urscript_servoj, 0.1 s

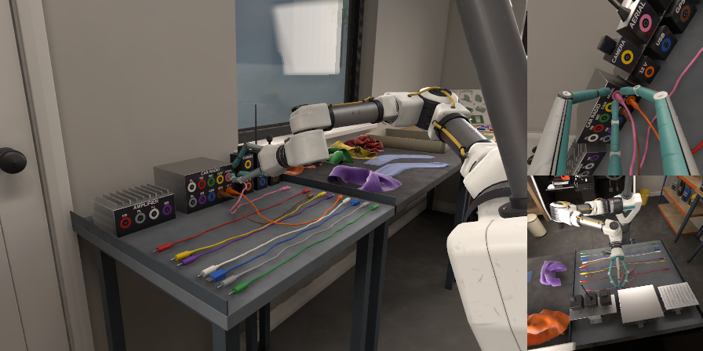R joints 144 47 -111 114 -139 67 86, 823 -189 96, 93 -8 -35, -35 3 -94, 21, tips 0 -16 199, 14 9 200, -15 9 199. Torso joints 102. Base. Camera 88 522 357, 64 -72 -26, -75 -66 0
servoj([2.5059, 0.8284, -1.9292, 1.9906, -2.4322, 1.1662, 1.5086])
rq_move(224)
set_thumb([0.000, -0.016, 0.199])
set_index([0.014, 0.009, 0.200])
set_middle([-0.015, 0.009, 0.199])
set_torso([0.102])
set_base([0.000, 0.000, 0.0000])

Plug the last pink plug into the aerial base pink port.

servoj([2.5552, 0.7313, -1.9168, 1.9175, -2.2899, 1.3556, 1.5510])
set_thumb([0.000, -0.017, 0.199])
set_index([0.015, 0.009, 0.200])
set_torso([0.100])
set_base([0.000, 0.000, -0.0004])
